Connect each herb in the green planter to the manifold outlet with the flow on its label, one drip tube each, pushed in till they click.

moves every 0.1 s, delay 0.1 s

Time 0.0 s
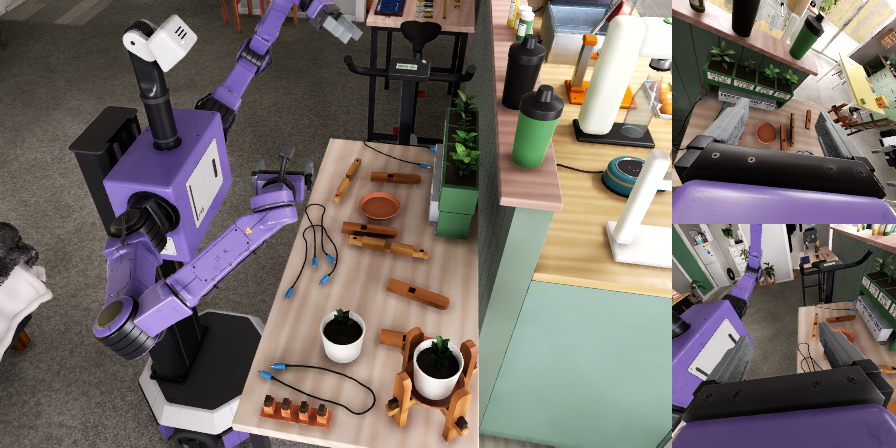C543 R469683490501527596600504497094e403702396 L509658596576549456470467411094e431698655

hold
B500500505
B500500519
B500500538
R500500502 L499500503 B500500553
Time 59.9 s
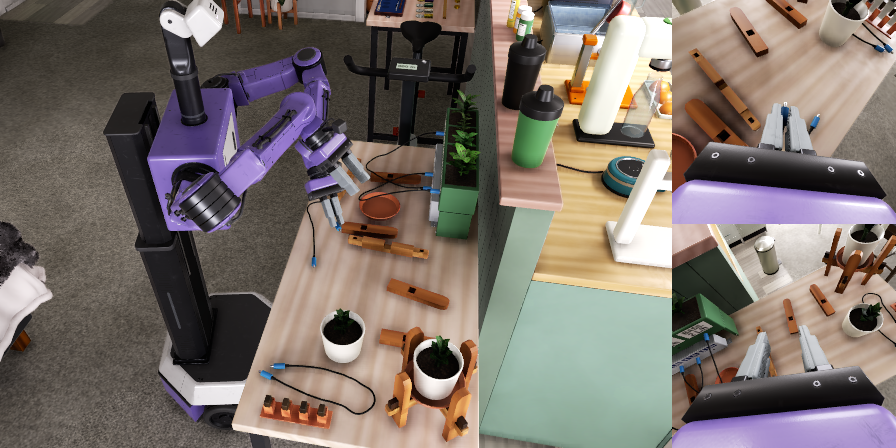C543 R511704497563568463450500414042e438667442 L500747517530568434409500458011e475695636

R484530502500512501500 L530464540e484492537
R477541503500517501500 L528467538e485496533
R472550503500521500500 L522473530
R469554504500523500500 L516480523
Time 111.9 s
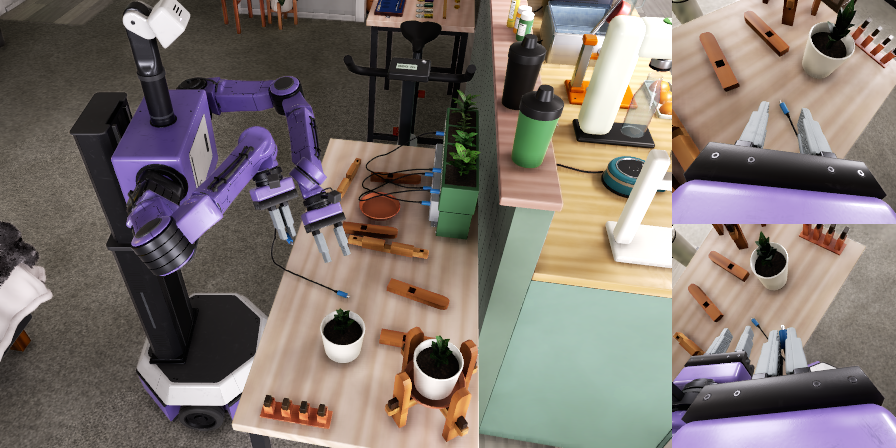C543 R468726477529582451414500449011e415684429 L497750482533568435411500455042e461703600

hold
hold
L499500500
hold
hold
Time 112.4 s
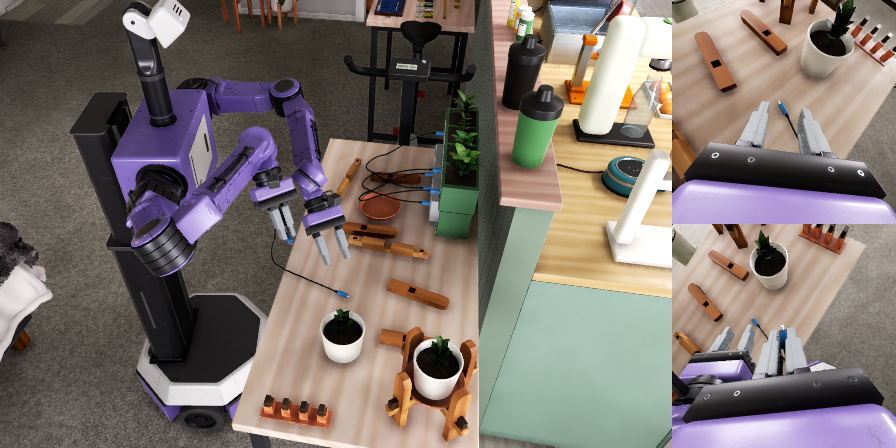C543 R468726477529582451414500449011e415684429 L497751482532568434410500456042e461704599

R495495503
R489489507 L500500499
R479479513 L500501497501498500500
R470472517 L501503494501496500500
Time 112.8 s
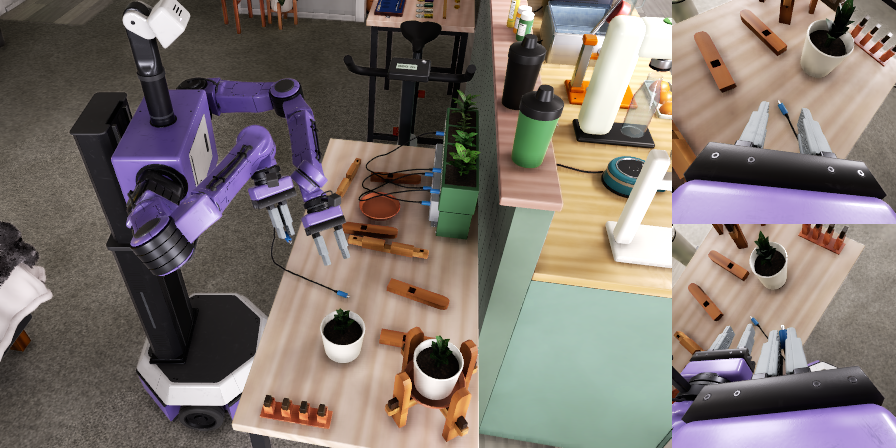C543 R466724479529582451414500449011e415682430 L497751482532568434410500456042e461704599

R464466521 L501506489501493500500
R460463523 L502508485501491500500
R460463523 L502510482501489500500
R462466521 L503509482502489500500
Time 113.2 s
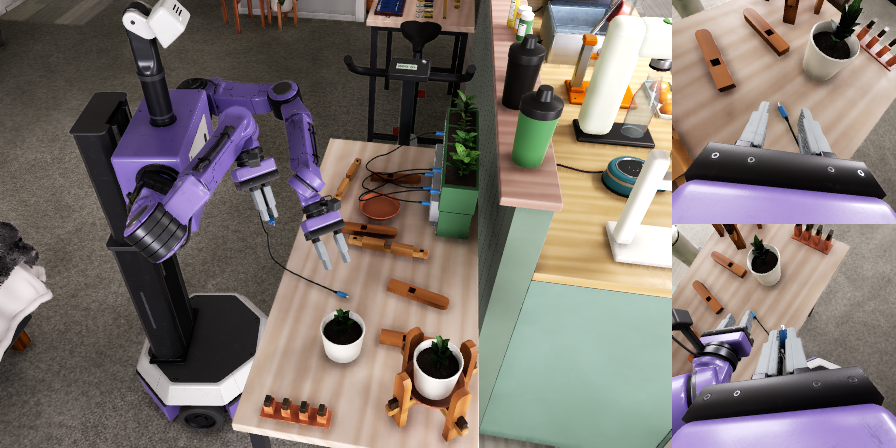C543 R455713485530582451414501449011e412674433 L498753478537569438414500449042e459704592

R470472517 L502508485501490500500
R478480512 L501506489501493500500
R487488508
L501501497500498500500
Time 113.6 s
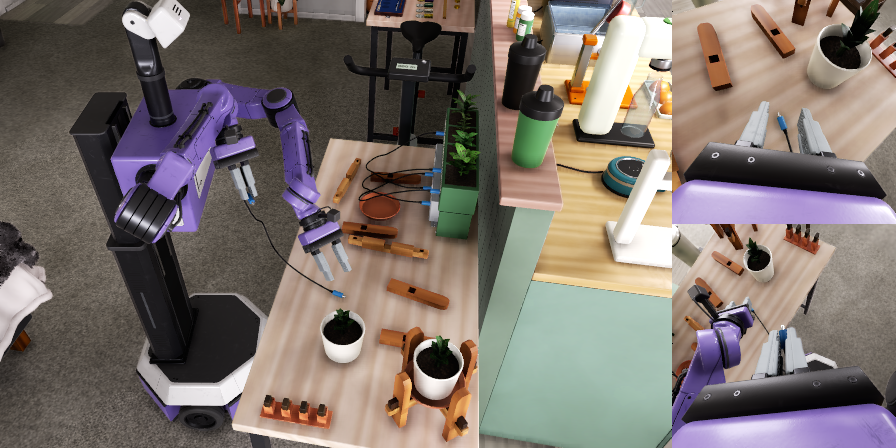C543 R445704490530582451414501449011e409668436 L498756473543570443420501440042e457704585

R497497502
hold
L500500500
hold
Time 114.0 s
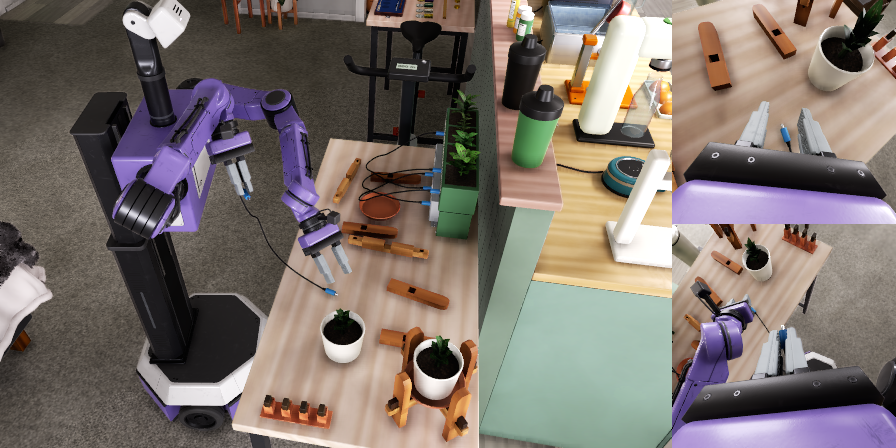C543 R444703491529582451414500449011e409667437 L499756473544570443420500439042e457704585

hold
hold
hold
hold
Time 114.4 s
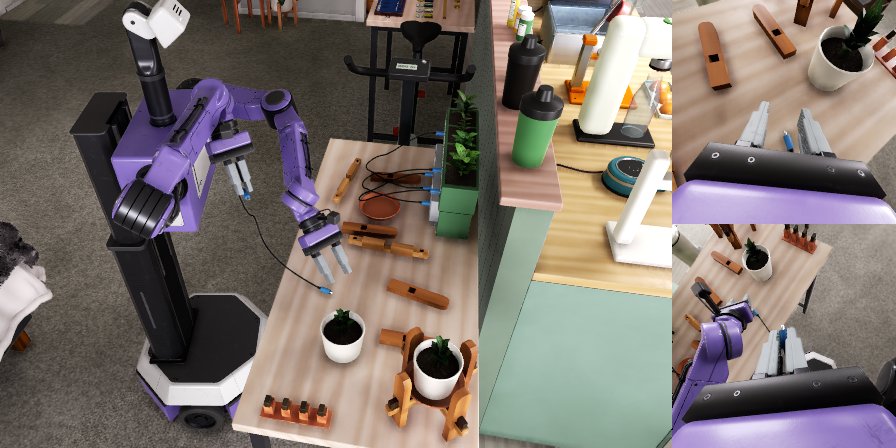C543 R444703491529582451414500449011e409667437 L499756473544570443420501439042e457704585

hold
hold
hold
hold
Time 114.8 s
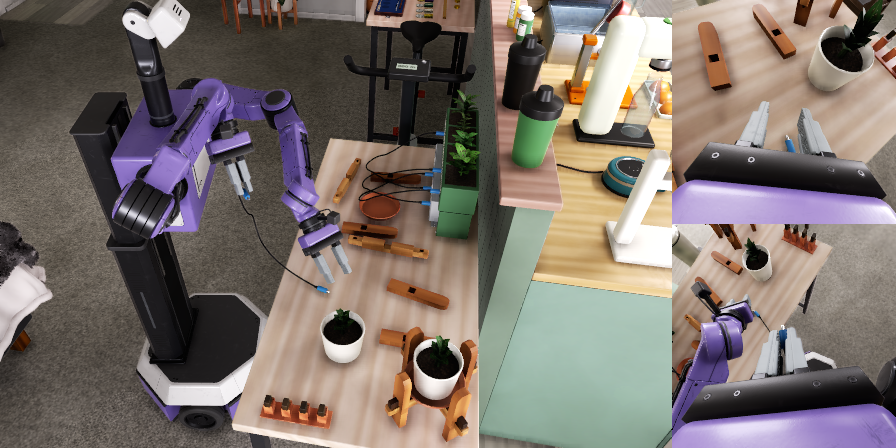C543 R444703491529582451414500449011e409667437 L498756473544570443420501439042e457704585

hold
L494503502500498500488
L486507504500496501500
L476512507501494501500
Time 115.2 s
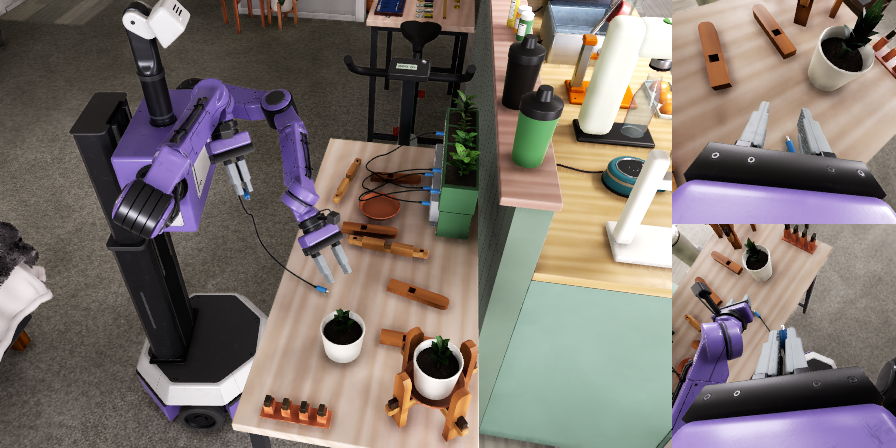C543 R444703491529582451414500449011e409667437 L498756473544570444421500439030e457704585

L470517509501492501500
L472520509501493501500
L478522507500494500500
L487523504
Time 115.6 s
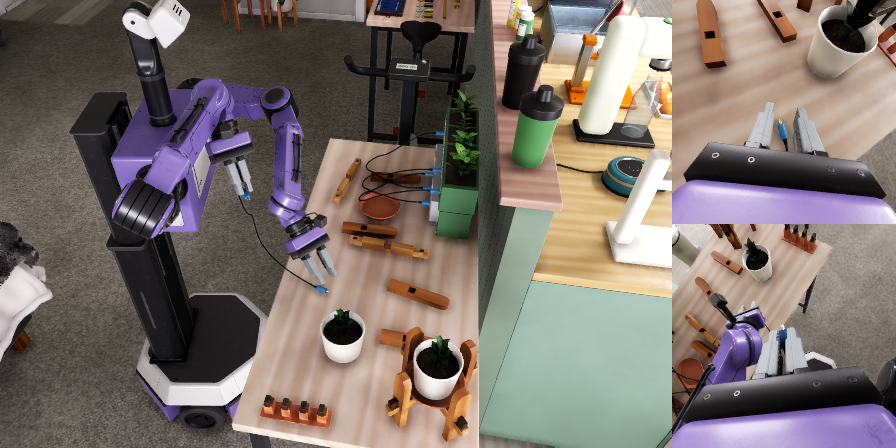C543 R444703491529582451414500449011e409667437 L489762475547571448426500433030e457703585

L493522502
L497520501
L499517500
L499512500
